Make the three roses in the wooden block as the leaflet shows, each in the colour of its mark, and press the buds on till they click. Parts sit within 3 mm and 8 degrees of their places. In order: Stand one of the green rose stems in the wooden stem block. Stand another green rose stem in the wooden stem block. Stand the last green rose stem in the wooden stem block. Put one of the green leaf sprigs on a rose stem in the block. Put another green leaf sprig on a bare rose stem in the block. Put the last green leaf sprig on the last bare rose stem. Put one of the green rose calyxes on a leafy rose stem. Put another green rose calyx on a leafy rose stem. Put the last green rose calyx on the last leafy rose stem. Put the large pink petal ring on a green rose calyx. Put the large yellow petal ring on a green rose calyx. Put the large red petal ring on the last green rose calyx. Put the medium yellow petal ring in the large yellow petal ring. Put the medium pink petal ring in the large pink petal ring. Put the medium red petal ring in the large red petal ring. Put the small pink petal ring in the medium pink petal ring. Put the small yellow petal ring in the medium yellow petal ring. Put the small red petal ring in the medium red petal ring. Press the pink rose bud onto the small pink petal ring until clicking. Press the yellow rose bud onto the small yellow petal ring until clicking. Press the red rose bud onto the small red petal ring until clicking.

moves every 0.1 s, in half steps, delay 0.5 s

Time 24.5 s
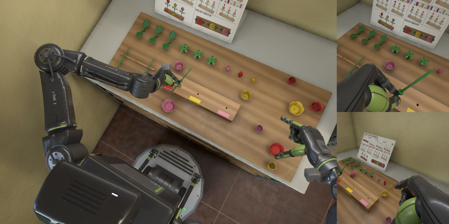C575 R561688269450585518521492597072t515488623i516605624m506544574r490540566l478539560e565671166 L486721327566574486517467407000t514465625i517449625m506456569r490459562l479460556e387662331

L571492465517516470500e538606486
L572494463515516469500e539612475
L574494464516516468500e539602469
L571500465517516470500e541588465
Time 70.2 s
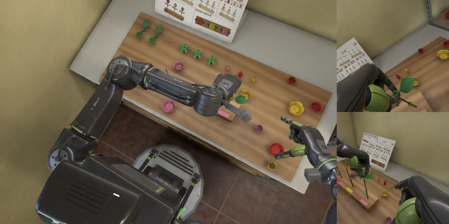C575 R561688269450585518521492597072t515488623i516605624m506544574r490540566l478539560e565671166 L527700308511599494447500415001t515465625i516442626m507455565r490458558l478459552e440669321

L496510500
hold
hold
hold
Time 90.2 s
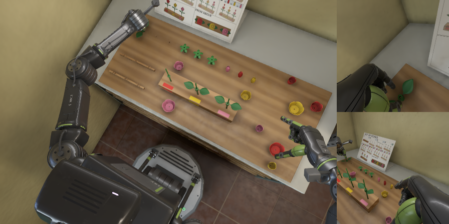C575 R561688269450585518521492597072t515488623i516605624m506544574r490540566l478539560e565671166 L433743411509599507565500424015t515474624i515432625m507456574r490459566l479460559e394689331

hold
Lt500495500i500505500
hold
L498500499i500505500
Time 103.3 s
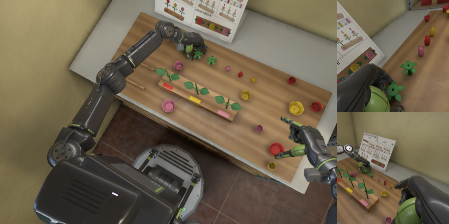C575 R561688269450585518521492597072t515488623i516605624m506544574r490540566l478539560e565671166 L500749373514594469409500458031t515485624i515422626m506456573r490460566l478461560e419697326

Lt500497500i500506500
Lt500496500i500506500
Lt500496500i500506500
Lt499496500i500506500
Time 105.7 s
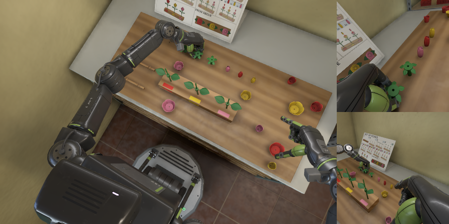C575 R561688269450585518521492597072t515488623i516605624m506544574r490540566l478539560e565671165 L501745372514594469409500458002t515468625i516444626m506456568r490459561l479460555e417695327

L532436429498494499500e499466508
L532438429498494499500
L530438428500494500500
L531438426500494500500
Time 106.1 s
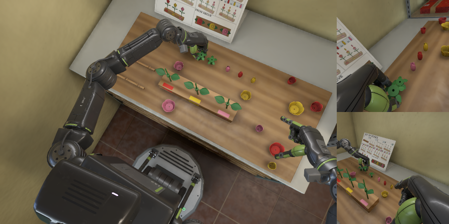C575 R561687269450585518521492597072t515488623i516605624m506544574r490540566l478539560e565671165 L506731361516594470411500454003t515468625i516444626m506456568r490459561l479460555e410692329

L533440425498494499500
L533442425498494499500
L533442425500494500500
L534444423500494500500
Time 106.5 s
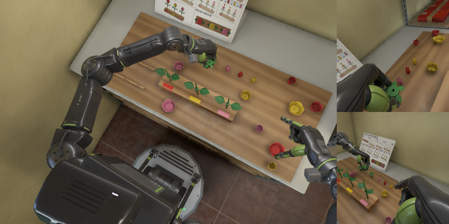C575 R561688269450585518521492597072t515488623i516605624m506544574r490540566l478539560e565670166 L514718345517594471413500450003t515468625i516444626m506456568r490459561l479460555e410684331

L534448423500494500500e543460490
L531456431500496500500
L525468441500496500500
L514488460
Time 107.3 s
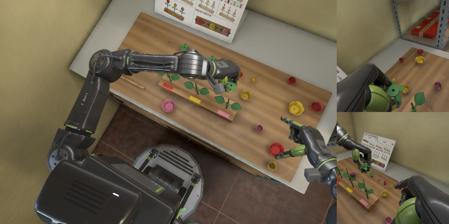C575 R561687269450585518521492597072t515488623i516605624m506544574r490540566l478539560e565671166 L530696312519594472418500443003t515468625i516444626m506456568r490459561l479460555e426671328

hold
hold
hold
hold
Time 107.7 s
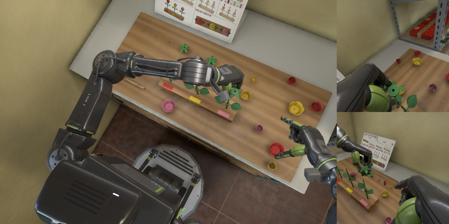C575 R561688269450585518521492597072t515488623i516605624m506544574r490540566l478539560e565671166 L530698310520594472418500442003t515468625i516444626m506456568r490459561l479460555e428671327

hold
L496498500
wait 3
L491500496
L486504492498500499500
L485506489496500498500
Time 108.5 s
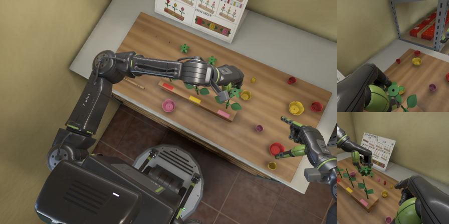C575 R561688269450585518521492597072t515488623i516605624m506544574r490540566l478539560e565671166 L530697310520594472418500442003t515468625i516444626m506456568r490459561l479460555e427671327

L484506487496500498500
L489508491t500494498
L495508496
L498508499
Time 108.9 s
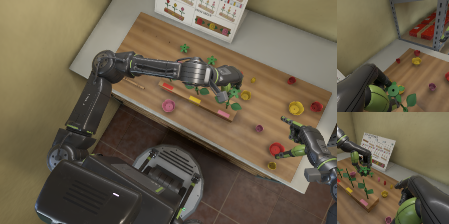C575 R561688269450585518521492597072t515488623i516605624m506544574r490540566l478539560e565671166 L529698310520594471418499442003t515468625i516444626m506456568r490459561l479460555e426672328

L498508499
L496508500
L496508500
L496504498
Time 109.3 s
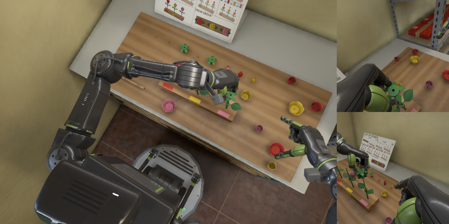C575 R561688269450585518521492597072t515488623i516605624m506544574r490540566l478539560e565671166 L527700308520593470418499442002t515468624i516444626m506456568r490459561l479460555e425674328

hold
hold
L498510499
L498524499
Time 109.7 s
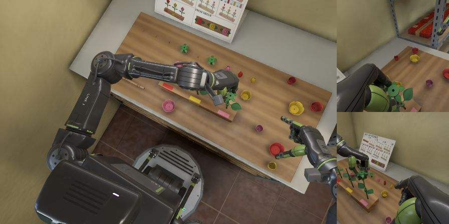C575 R561688269450585518521492597072t515488623i516605624m506544574r490540566l478539560e565671166 L527703308520593470418499442002t514468624i516444626m506456568r490459561l479460555e424675328

L498538499
L498544499
L498542499e496522498
L498536499e496518498
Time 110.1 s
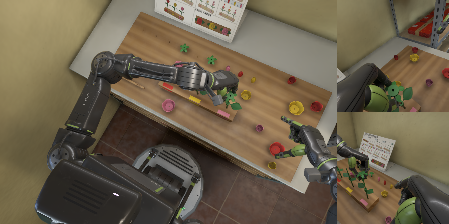C575 R561688269450585518521492597072t515488623i516605624m506544574r490540566l478539560e565671166 L527705308520593470418499442002t514468624i516445626m506456568r490459561l479460555e424676328

L498528499e496516498
L498520499t501496499i501504499e501510498
L498508499t500499500i500501500
Lt500501500i500499500
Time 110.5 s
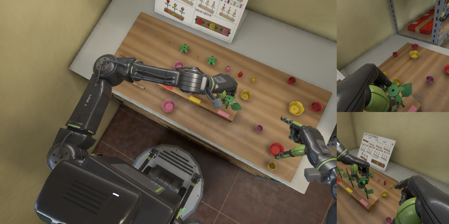C575 R561687269450585518521492597072t515488623i516605624m506544574r490540566l478539560e565671166 L527714308520593470418499442002t514468624i516444626m506456568r490459561l479460555e424681328

Lt500503500i500497500
Lt500505500i499495500
Lt501517500i499479499m500500502r500500502l500500502
Li499480499m500501504
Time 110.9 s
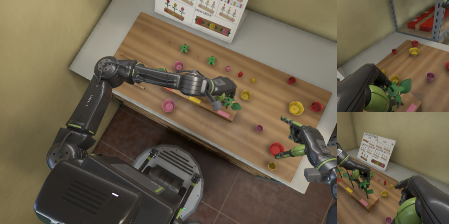C575 R561688269450585518521492597072t515488623i516605624m506544574r490540566l478539560e565670166 L528718308520593470418499442003t514468624i516443627m506456568r490459561l479460555e423683328

Lt501510500
Lt500503500m500501503r500500502l500500502
Li500499500m500499503
Lr500500502
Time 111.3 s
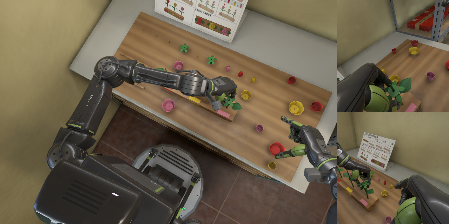C575 R561688269450585518521492597072t515488623i516605624m506544574r490540566l478539560e565670166 L528718308520593470418499442013t515474625i515437627m506456568r490459561l479460555e423683328

Lr500500502l500501501
hold
Lr500501501
Ll501500501
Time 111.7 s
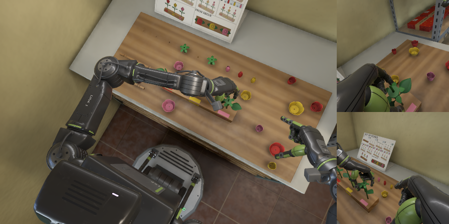C575 R561688269450585518521492597072t515488623i516605624m506544574r490540566l478539560e565670166 L528718308520593470418499442030t515485625i515422625m506457573r490459564l478460558e423683328

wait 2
L496482498
L496464500
L497448501
L494440504
L488432514501502498500
L478434532501504498500
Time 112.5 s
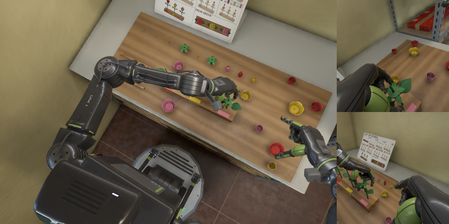C575 R561688269450585518521492597072t515488623i516605624m506544574r490540566l478539560e565670166 L527717308520593470418499442031t515485625i515422626m506456574r491460566l479461560e424683328

L462454555500504500500
L449480576499506502500e453490513
L446504583500506500500
L446518583502506501500
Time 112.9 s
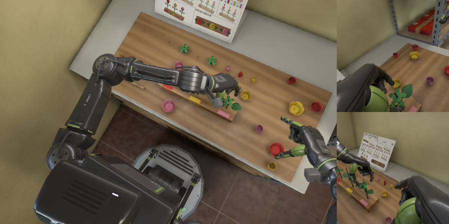C575 R561688269450585518521492597072t515488623i516605624m506544574r490540566l478539560e565670166 L527704309521593470418500443031t515485625i515422626m506456574r491460566l479461560e423676328

L445528581502506501500
L447532580500506500500
L448538578500506500500
L448540578
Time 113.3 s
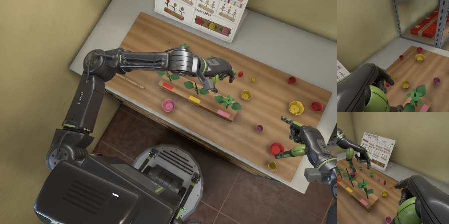C575 R561687269450585518521492597072t515488623i516605624m506544574r490540566l478539560e565670166 L519698322519593469416499446031t515485625i515422626m506456574r491460566l479461560e413675331

L448542578502504501500
L449544576502506501500
L450548572500506500500
L452550573500506500500
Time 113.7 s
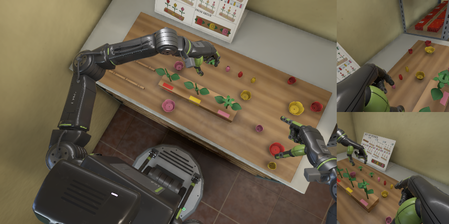C575 R561688269450585518521492597072t515488623i516605624m506544574r490540566l478539560e565670165 L506706343517593469413500450031t515485625i515422626m506456574r491460566l479461560e403680332

L452552573502506501500
L454554569502506501500
L456556564503506499500
L462558554
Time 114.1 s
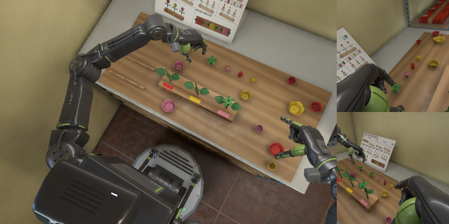C575 R561688269450585518521492597072t515488623i516605624m506544574r490540566l478539560e565670165 L496715358516594469412500453031t515485625i515422626m506456574r491460566l479461560e399685331

L476548531502502501500
L491536511
L497518501
hold
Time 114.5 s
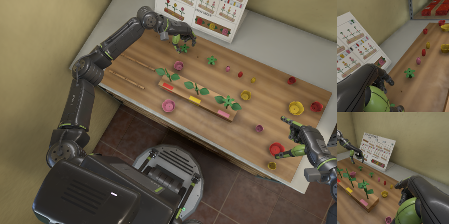C575 R561688269450585518521492597072t515488623i516605624m506544574r490540566l478539560e565670165 L485729376515594468409500458031t515485625i515422626m506456574r491460566l479461560e401690330

hold
hold
L506504502
L513514505
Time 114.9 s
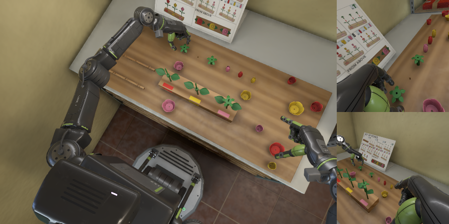C575 R561688269450585518521492597072t515488623i516605624m506544574r490540566l478539560e565670165 L482738380514594469409500459031t515485625i515422626m506456574r491460566l479461560e405692330

L512522503
L504526500
L499528497
L496528498
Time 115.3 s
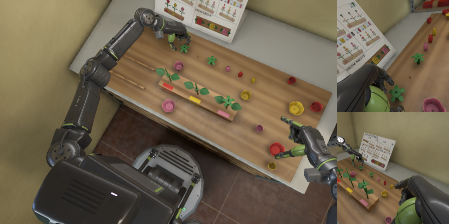C575 R561687269450585518521492597072t515488623i516605624m506544574r490540566l478539560e565670165 L483738381514594469409500459031t515485625i515422626m506456574r491460566l479461560e406692329

L498526499
L498520499
L498510499
hold
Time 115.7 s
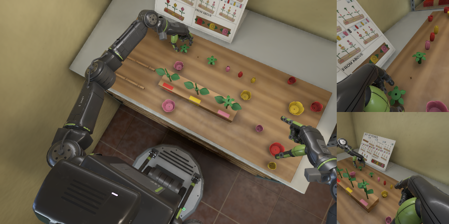C575 R561688269450585518521492597072t515488623i516605624m506544574r490540566l478539560e565670165 L485743381514594469409500459031t515485625i515422626m506456574r491460566l479461560e410694328

hold
Lt500494500i500505500
hold
Li500505500
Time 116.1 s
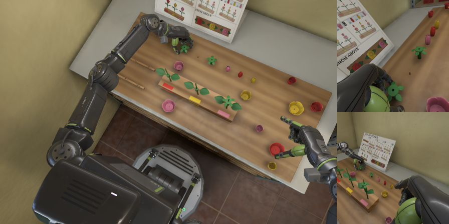C575 R561688269450585518521492597072t515488623i516605624m506544574r490540566l478539560e565670165 L485749381514594469409500458031t515485625i515422626m506456574r491460566l479461560e412696327

Lt500495500i500506500
Lt500495500i500506500
Li500506500
Lt500495500i500506500
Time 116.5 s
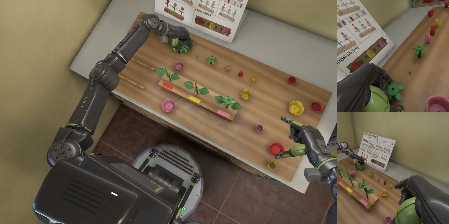C575 R561688269450585518521492597072t515488623i516605624m506544574r490540566l478539560e565670165 L485749381514594469409500458025t515481625i515425626m506456574r491460566l479461560e413696327

Lt500495500i500506500
Lt500495500i500506500
Lt500495500i501506500
Lt500495500i501506500
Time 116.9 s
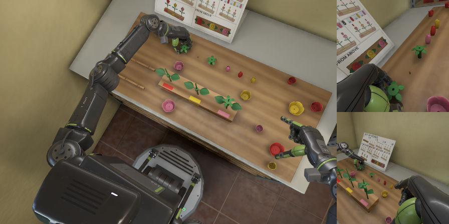C575 R561688269450585518521492597072t515488623i516605624m506544574r490540566l478539560e565670165 L485749381514594469409500458017t515476625i515431626m506456574r491460566l479461560e413696327

Lt500495500i501506500
Lt499494500i500506500
Lt500494499i500501499
Lt500496499i501506498l500500499
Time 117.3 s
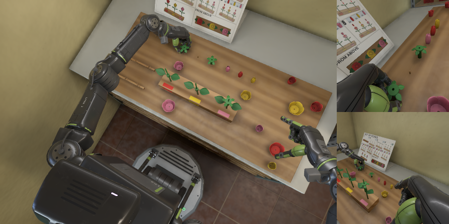C575 R561688269450585518521492597072t515488623i516605624m506544574r490540566l478539560e565670165 L485749381514594469409500458009t515471625i515438626m506456574r491460566l479461560e413696327

Lt501495498i501507497m500500497r500500498l500500497
Lr500500497
Lm500500497
Lm500500497r499500497l500499498
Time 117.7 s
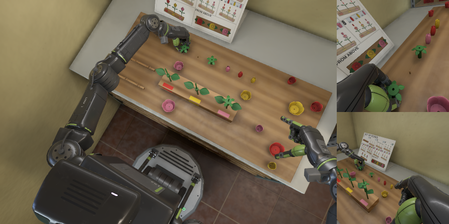C575 R561688269450585518521492597072t515488623i516605624m506544574r490540566l478539560e565670165 L485749381514594469409500458002t515466625i516442627m506456574r491460566l479461560e413696327

hold
hold
Lm500500499r500499499l500500499
hold
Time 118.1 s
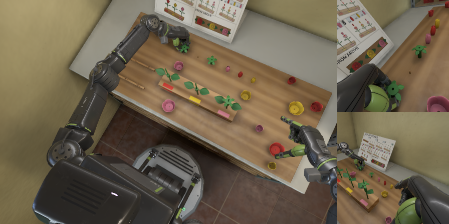C575 R561688269450585518521492597072t515488623i516605624m506544574r490540566l478539560e565670165 L485749381514594469409500458001t515466624i516443626m506456570r490460562l479460556e413696327

L497496497
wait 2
L497482497e491490507
L499464493
L504442476500496500500
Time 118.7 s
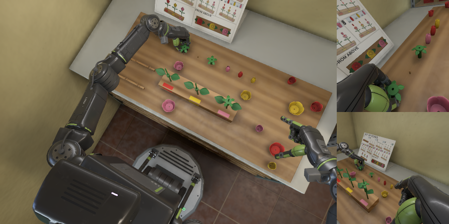C575 R561688269450585518521492597072t515488623i516605624m506544574r490540566l478539560e565670165 L485749381514594469409500458001t515466624i516443626m506456569r490459561l478460555e412696327

L510428456500494500500
L511424442499494497500
L515424433499492497500
L519426430500492500500
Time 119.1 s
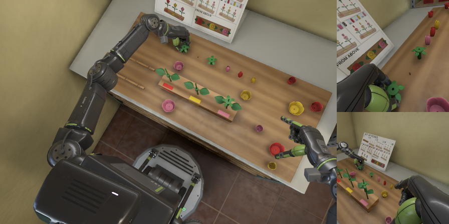C575 R561688269450585518521492597072t515488623i516605624m506544574r490540566l478539560e565671165 L485744380514594469409500458001t515466624i516443626m506456569r490459561l478460555e409694329

L519428428500494500500e475464507
L518428425498494499500e482466506
L518430425498492499500e490470504
L519432423498492499500
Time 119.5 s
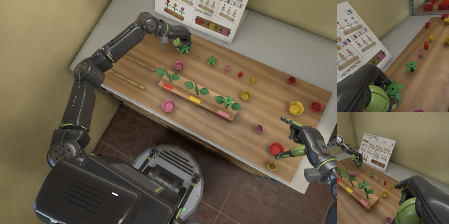C575 R561687269450585518521492597072t515488623i516605624m506544574r490540566l478539560e565671165 L489728367516594470412501453001t515466624i516443626m506456569r490459561l478460555e396691330

L517434423498494499500
L519434423498494499500
L519436423500494500500
L517448429500494500500
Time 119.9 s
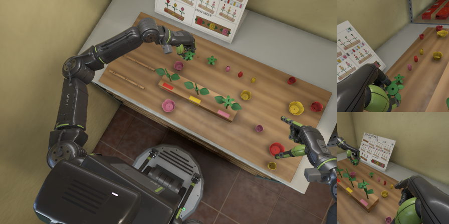C575 R561688269450585518521492597072t515488623i516605624m506544574r490540566l478539560e565671166 L493714352518594471414501449001t515466624i516443626m506456569r490459561l478460555e392684332

L515462439498494499500
L508484460
L502504479
hold
